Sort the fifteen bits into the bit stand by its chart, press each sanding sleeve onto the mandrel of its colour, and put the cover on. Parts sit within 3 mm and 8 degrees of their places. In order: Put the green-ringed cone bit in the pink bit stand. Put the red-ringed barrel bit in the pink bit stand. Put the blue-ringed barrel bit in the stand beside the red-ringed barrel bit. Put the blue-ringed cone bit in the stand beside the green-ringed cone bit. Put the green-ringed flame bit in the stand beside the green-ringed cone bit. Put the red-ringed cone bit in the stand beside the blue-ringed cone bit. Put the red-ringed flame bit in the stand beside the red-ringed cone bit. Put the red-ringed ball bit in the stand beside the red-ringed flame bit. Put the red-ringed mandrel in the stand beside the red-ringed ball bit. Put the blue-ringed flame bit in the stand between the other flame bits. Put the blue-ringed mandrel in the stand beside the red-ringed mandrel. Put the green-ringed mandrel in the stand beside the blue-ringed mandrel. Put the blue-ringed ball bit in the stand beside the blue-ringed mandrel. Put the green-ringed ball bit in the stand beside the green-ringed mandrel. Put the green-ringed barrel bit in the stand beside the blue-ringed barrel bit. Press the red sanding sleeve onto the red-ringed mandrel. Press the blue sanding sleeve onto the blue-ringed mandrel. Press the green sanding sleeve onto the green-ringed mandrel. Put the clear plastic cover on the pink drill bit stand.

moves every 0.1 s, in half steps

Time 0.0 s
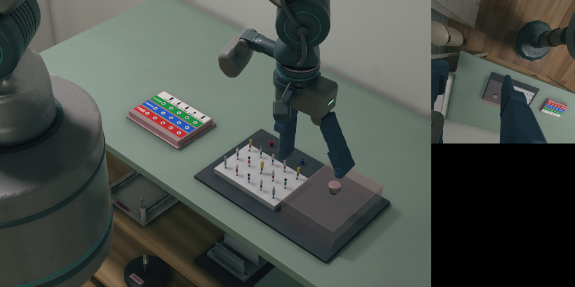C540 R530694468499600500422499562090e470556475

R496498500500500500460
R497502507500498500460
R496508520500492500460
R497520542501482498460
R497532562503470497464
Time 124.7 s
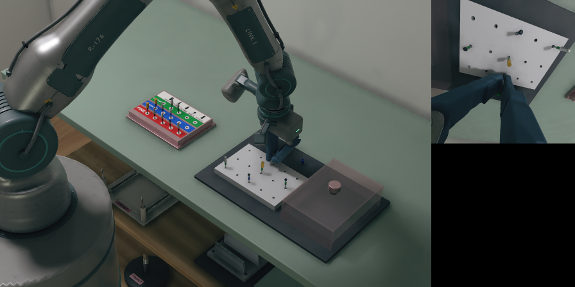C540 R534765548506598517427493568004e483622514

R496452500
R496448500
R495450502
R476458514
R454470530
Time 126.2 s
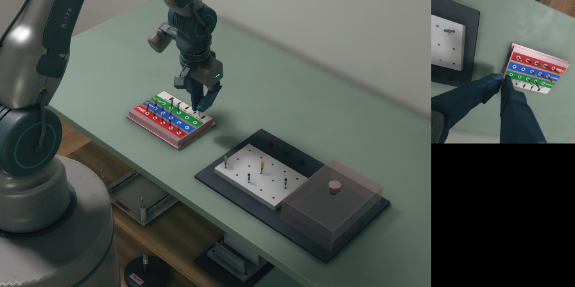C540 R492753577505599514427494568004e455609528

R461508524
R477508512501500503500
R489506504
hold
hold
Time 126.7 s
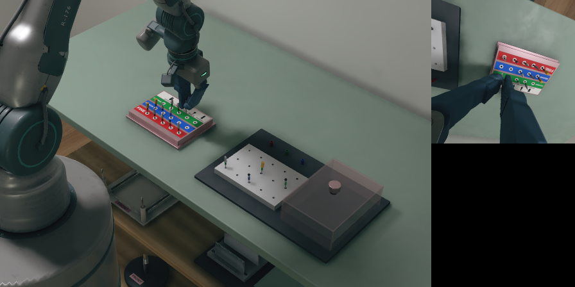C540 R486755581503599514427493568004e453610531

hold
hold
hold
R501498498
hold
R501498498
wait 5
R499508497
R501520498
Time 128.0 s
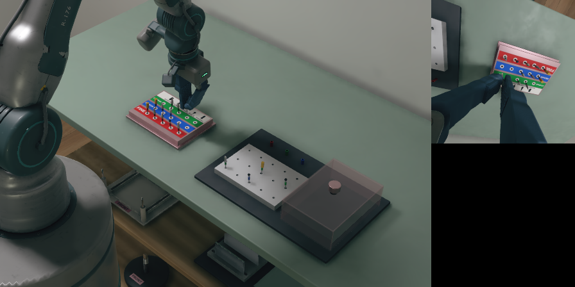C540 R487755581503599514427493568004e454611531

R501532498
R500536500
R498530499
R498522499
R499514497
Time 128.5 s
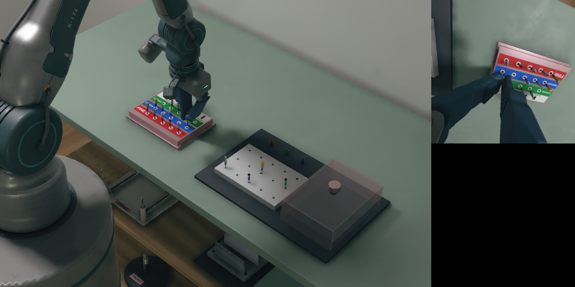C540 R487764581503599514427493568004e457616536

R499510497
R499504497
hold
hold
hold
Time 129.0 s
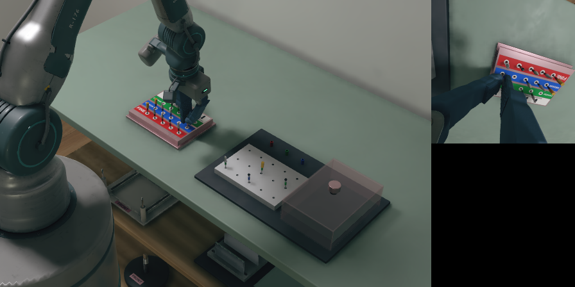C540 R487765581503599514427493568004e458617537

R501506498
R499512497500500500510
R499510497500500500506
hold
hold
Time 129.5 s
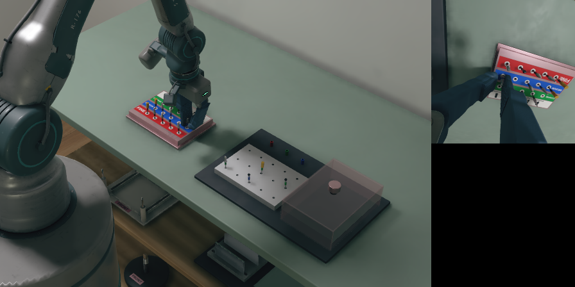C540 R487767581503599514427493568012e459618538

hold
hold
R500484500
R500470500
R498454499
R501450494500500500503
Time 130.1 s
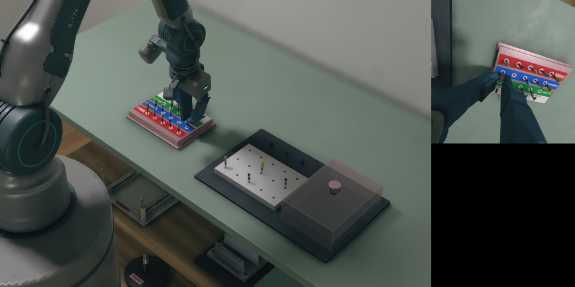C540 R487762581503599514427493568012e457615535

R515456472
R531470446
R546484420
R554492408
R557498401498500499500
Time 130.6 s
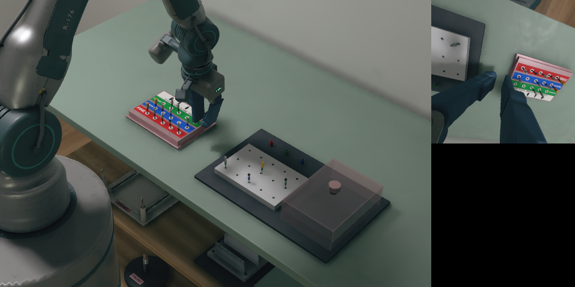C540 R495756566503599514427492568015e459609524

R556498402
R550502411
R542506425
R527510449
R513512471
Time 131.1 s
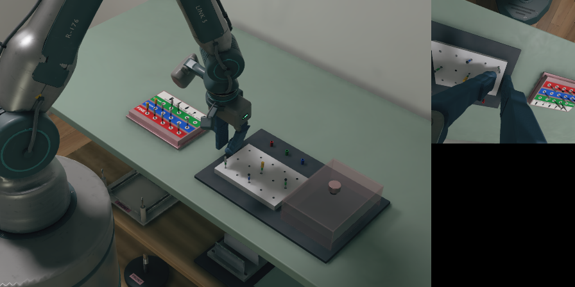C540 R507757546503599514427492567015e467609513

R503508488
R500502496
hold
hold
hold
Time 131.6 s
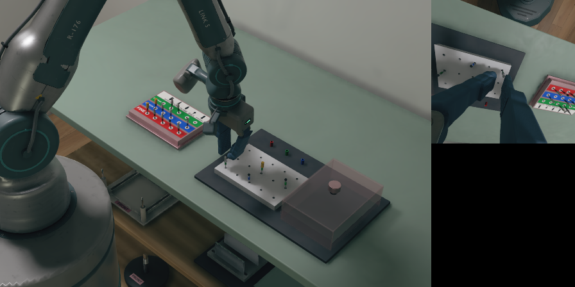C540 R508758545503599514427493568015e468609513

hold
R497498501
hold
R496498500
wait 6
R499504502500500500497
R498512504
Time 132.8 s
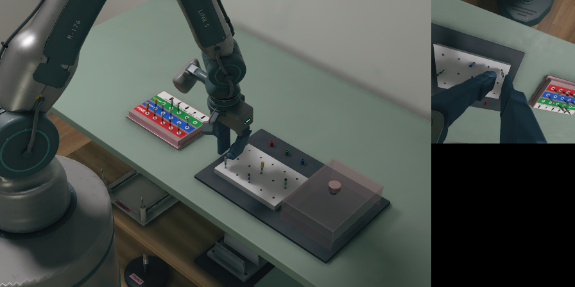C540 R508758545503599514427493568015e468610513

R498526505
R498532504
R501530503
R500522500500500500500
R501514498
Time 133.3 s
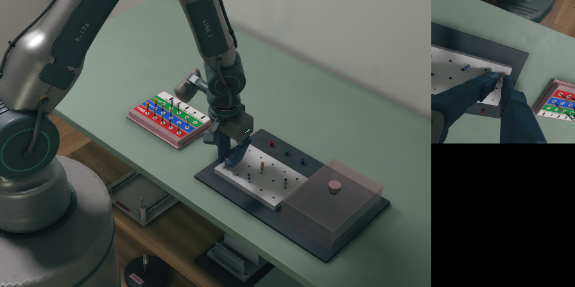C540 R508766546503599513427493568012e473615517

R501508498
hold
hold
R498498499500500500488
hold
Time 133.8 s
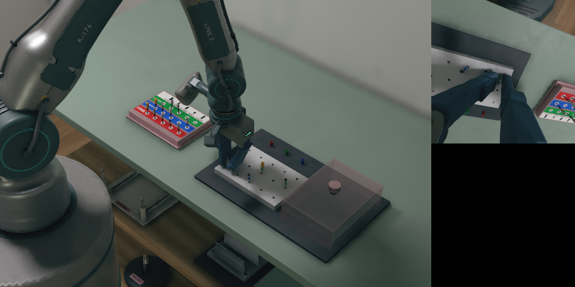C540 R508767546503599513427493568012e474616517

hold
hold
hold
hold
R496488498
R496476498
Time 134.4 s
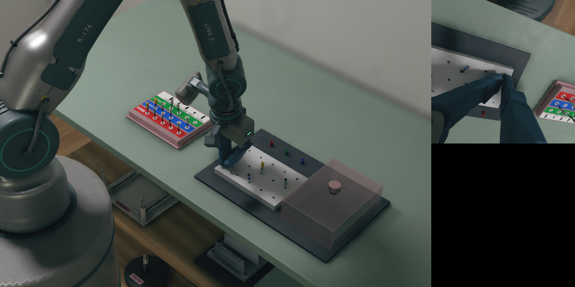C540 R508767546503599513427493568004e474615517

R498462499
R498452499
R498446499
R494448504
R485460528
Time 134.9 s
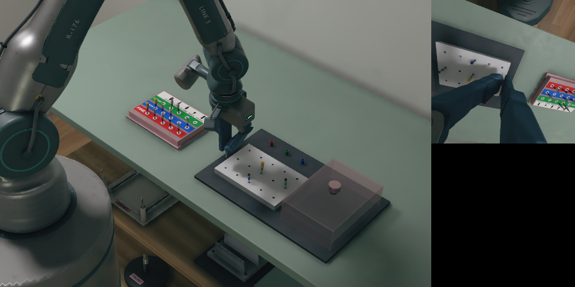C540 R508755546503599513427493568004e466608513

R474472559
R462486586
R453494602
R450500609
R450502607
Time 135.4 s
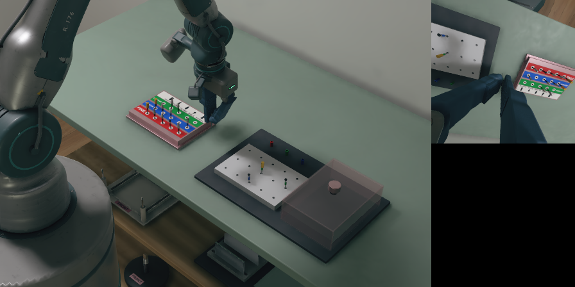C540 R499752567503599512427494568004e459609523

R453504595504500500500
R463506580
R474508554
R484512530
R494506513
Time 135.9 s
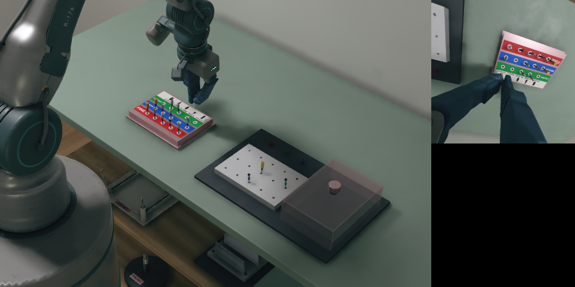C540 R491755586504599514427493568004e455612533

hold
hold
R499498497
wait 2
R499498497
R502498496
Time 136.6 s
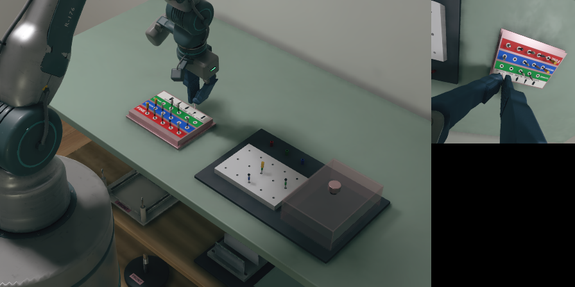C540 R491755586504599514427493568004e456613533

hold
hold
hold
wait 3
R498508499
R498520499
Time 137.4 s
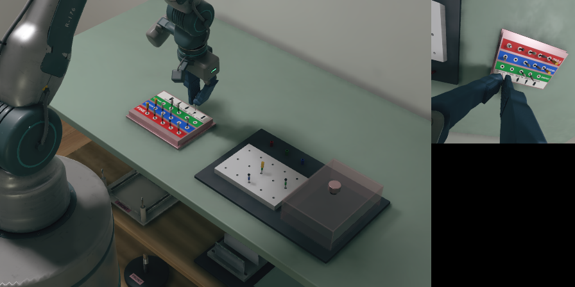C540 R491756586503599514427493568004e456613533

R498532499
R500536500
R499532497
R499522497
R499514497
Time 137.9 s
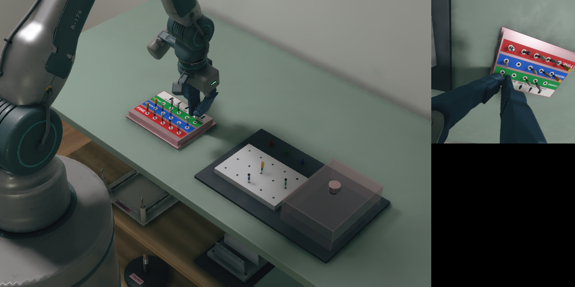C540 R491764586503599514427493568004e459618538

R498510499
hold
hold
hold
R501506498
R499512497500500500510
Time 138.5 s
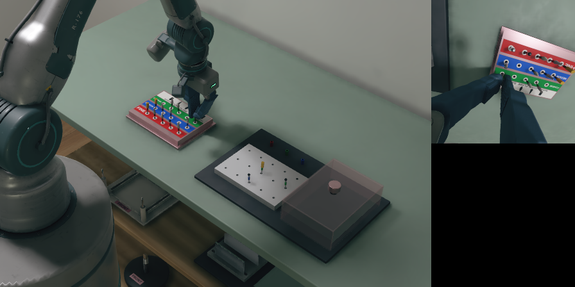C540 R491766586504599514427493568004e460619539

R499510497500500500506
hold
hold
hold
hold
R500484500
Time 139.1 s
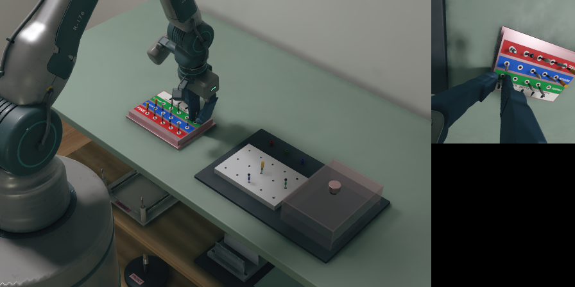C540 R491768586504599514427493568012e461620540

R500468500
R498454499
R501452494500500500503
R511458474498500499500
R526470450
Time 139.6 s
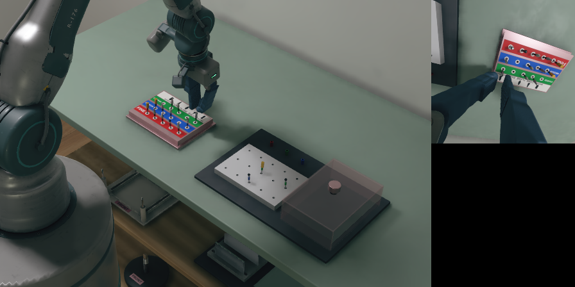C540 R492758584504599514427494568015e457614534

R540482426496500500500
R548490412496500500500
R549498404494500499500
R551498405494502499500
R551498405494502499500
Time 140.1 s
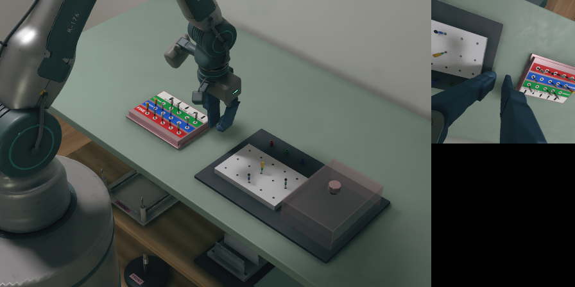C540 R504756563504599510427496568015e463611523

R551498405494500499500
R549500404495500498500
R548500407495500498500
R542502420494502499500
R535506435494502499500
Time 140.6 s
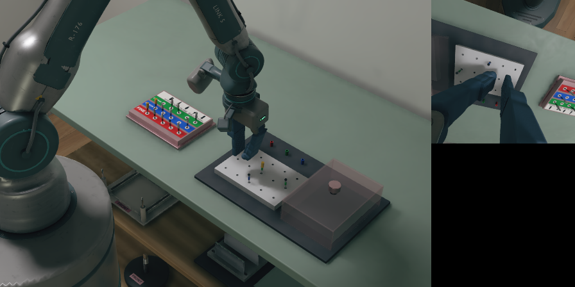C540 R516756539504600507427498568015e470610511

R521510457
R511510474
hold
R499500497
hold
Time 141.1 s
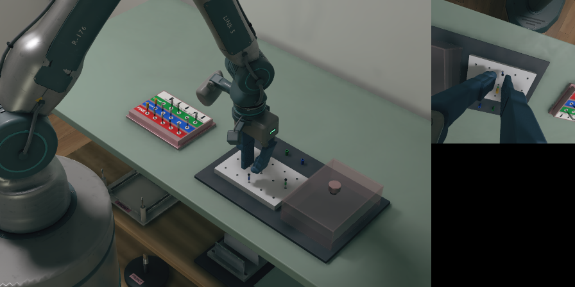C540 R520758533504600505427499569015e473612509

hold
hold
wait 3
R496496500
hold
hold
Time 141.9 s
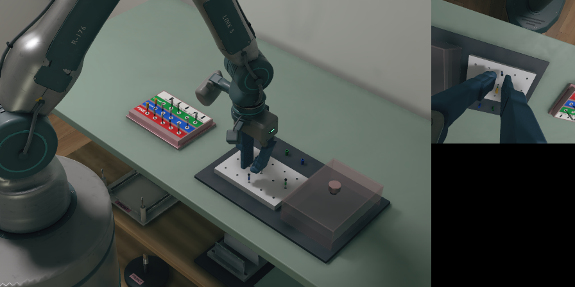C540 R520758533504600505427500569015e473611509

hold
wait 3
R498506499504500495497
R498516499508500492500
R498526499
R500532500
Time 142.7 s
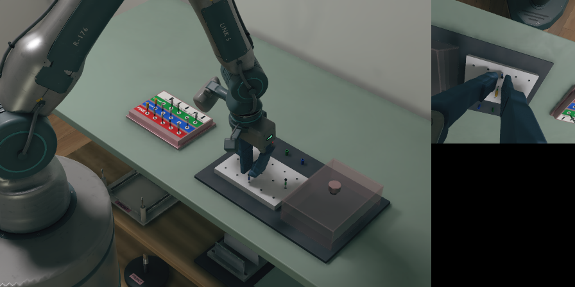C540 R520762533507599508427500569012e475613509

R500530500
R500522500
R498514499
R501506498
R501502498
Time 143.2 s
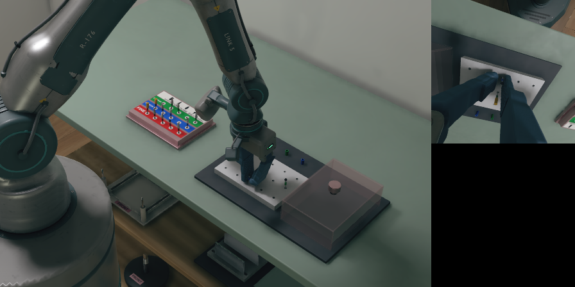C540 R520767533507599508427500569012e479617511

hold
hold
R497496501501500498488
hold
hold
hold
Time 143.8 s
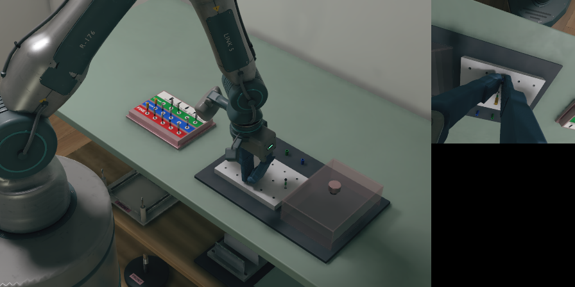C540 R520767533508599508427500569005e479617511

hold
hold
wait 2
R496488498
R496476498
R496462498
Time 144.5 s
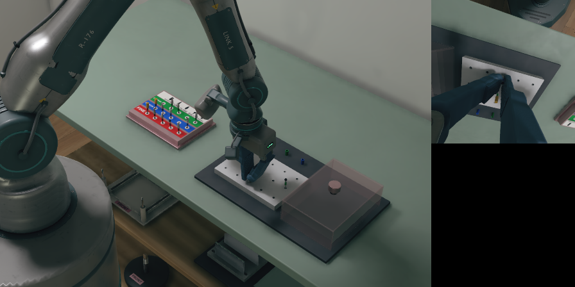C540 R520765533508599508427500569004e478615510

R498452499
R498448499
R495448502499496502500
R485458515497484501500
R474472530498472499500
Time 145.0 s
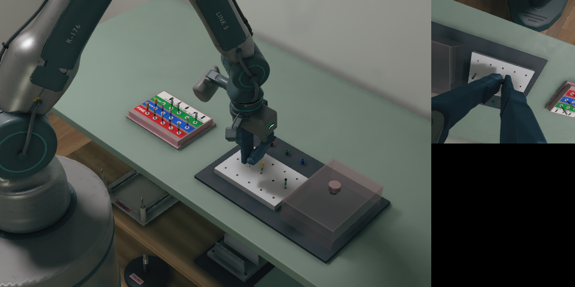C540 R519754534507599508424500565004e469608507

R467486540500464500500
R463492543500462500500
R463496543499462502500
R461498544499462502500
R463498543499462502500
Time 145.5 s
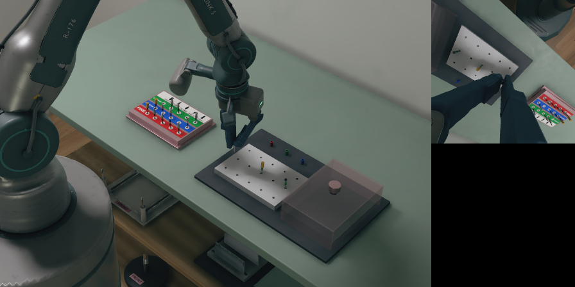C540 R511752545504600509407500537004e465607512

R463498543500460500500
R463498543500460500500
R462498542500462500500
R462498542500462500500
R462498542500462500500
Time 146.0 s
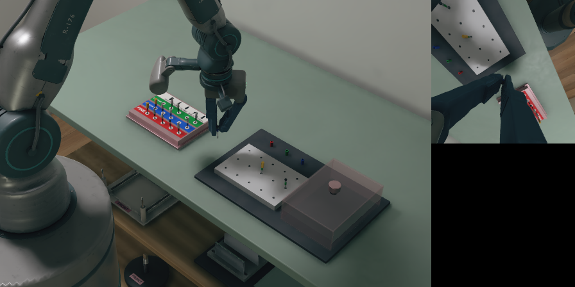C540 R502752556501600509400500503004e461608518

R463498543500462500500
R463498543499462502500
R463498543500460500500
R464498541500460500500
R462498540500462500500
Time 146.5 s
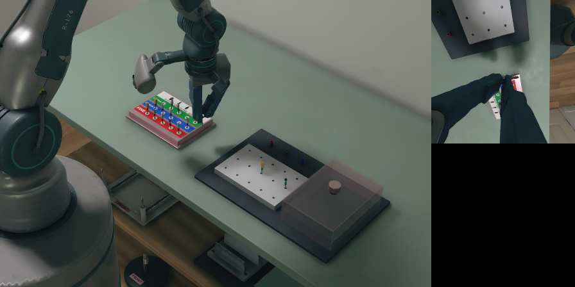C540 R493752567498600508405500467004e457609524

R464500541500462500500
R463500543500462500500
R463500543498462499500
R464502541498462499500
R465504539500464500500
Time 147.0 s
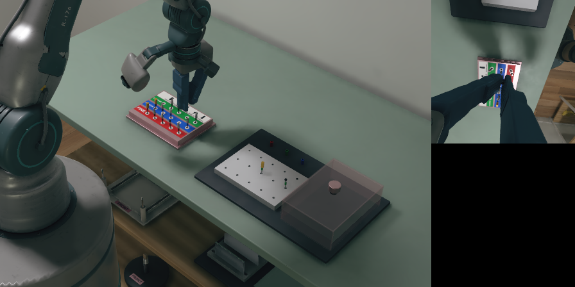C540 R484753579496600505422500437004e453611531

R472508529502472501500
R483510519502484501500
R492506508500494500500
hold
hold
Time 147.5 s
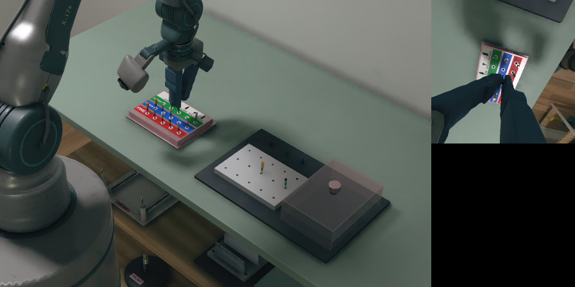C540 R480755584495600504432500427004e452613535

hold
hold
hold
R501498498
R502498496
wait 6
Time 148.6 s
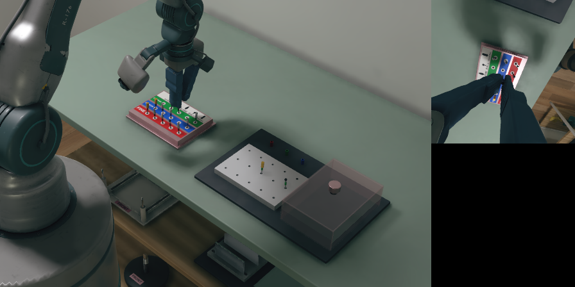C540 R480755583495600504431500427004e453613535

R497508501
R497520503
R497532503
R499536502
R499532497
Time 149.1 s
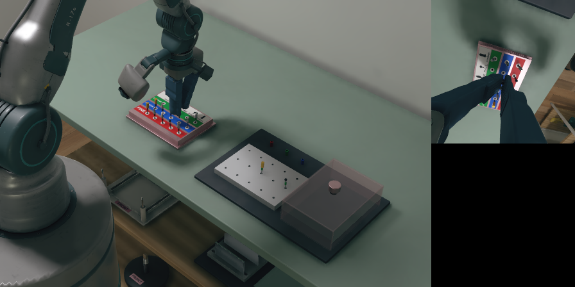C540 R480762584495600504431499427004e455616539

R499522497503500499500
R499514497
R501510498
hold
R498500499
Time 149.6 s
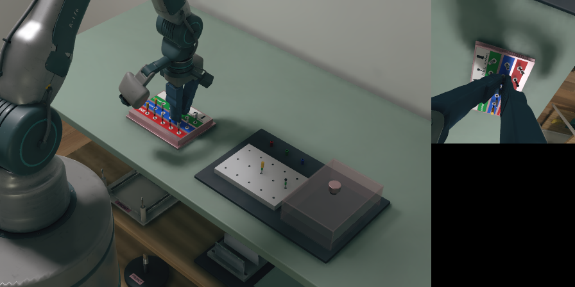C540 R480766584495600505431500427004e456619541

hold
hold
R501506498
R501512498500500500510
R499510497500500500506
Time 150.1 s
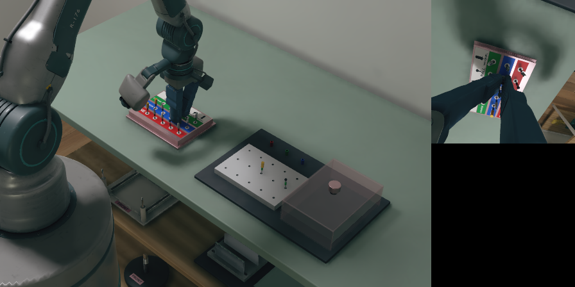C540 R480768584495600505431500427005e457620542

hold
hold
R500496500
hold
hold
hold
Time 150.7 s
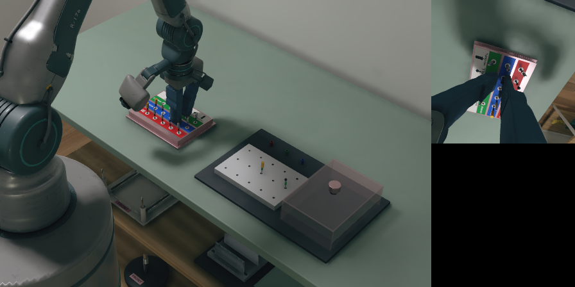C540 R480768584495600505431500427012e457620542

R499484497
R499468497
R499454497
R502452495500500500503
R520458480
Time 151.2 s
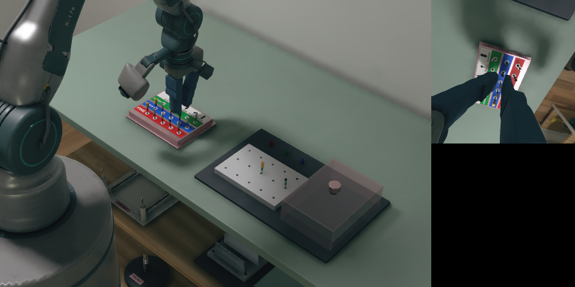C540 R480759583495600505432501427014e454615538

R539468461
R559482441
R571492429
R575498424498500499500
R575498424
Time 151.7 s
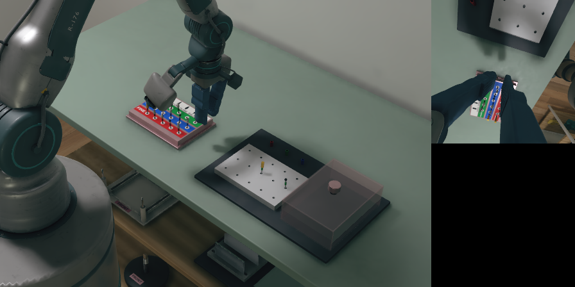C540 R497756567495600505432500427015e461612528

R577498425
R577498425
R575498424
R575498424
R575498424
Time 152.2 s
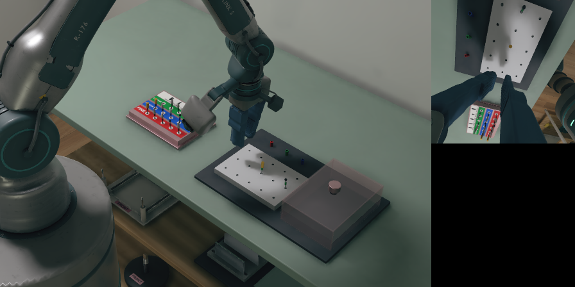C540 R517756548495600505432500427015e472613517

R576498427
R574498426
R571498429
R563502436
R551506448
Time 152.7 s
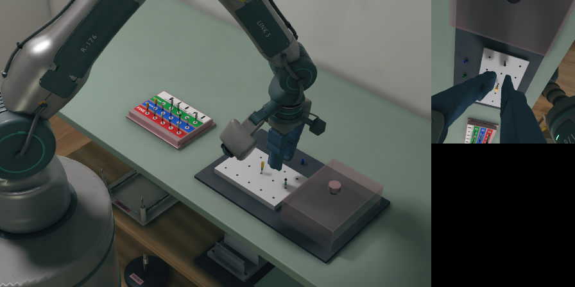C540 R535757530494600505432500427015e481617507

R532508466
R517508481
hold
R501500498499500497500
hold
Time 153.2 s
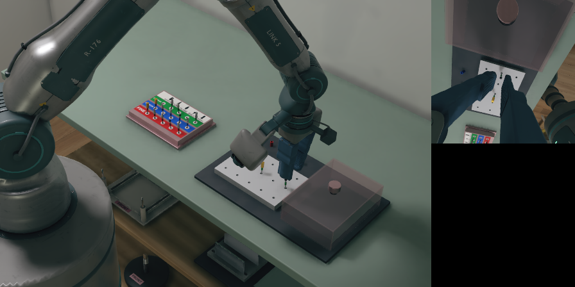C540 R539758527495600505432500427015e485619505

hold
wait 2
R496498500
R495496502
hold
hold
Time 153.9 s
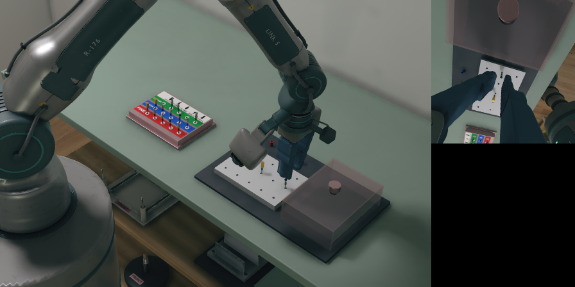C540 R539758527496600505432500427015e484619505

hold
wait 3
R495506502495500496497
R493516506492500492500
R492528508
R496532505
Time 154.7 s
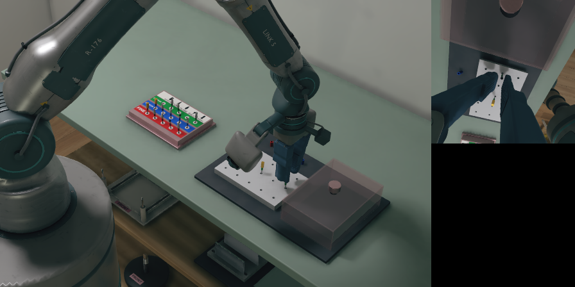C540 R538763528499600501432500427012e485620507

R499530502
R497522501
R499512502
R497506501
R497502501
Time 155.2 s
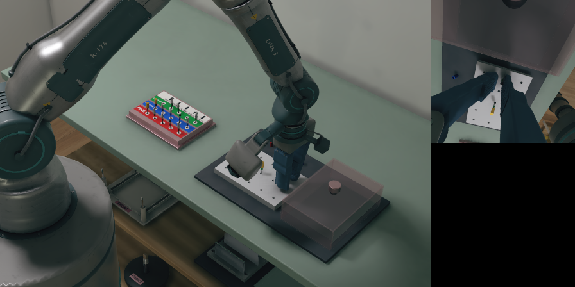C540 R538768528499600501432500427012e488624509

hold
R498498499
R498498499498500499488
hold
hold
R498496499
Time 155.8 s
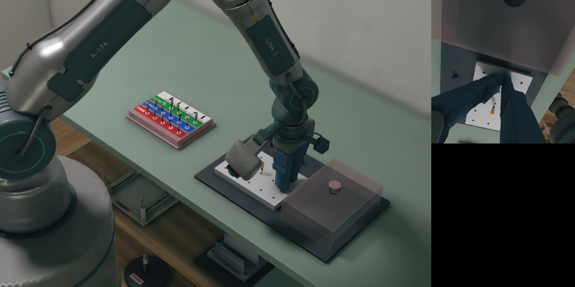C540 R538768528499600500432500427004e488624509

hold
hold
R497486501
R497476501
R496462500
R496452498
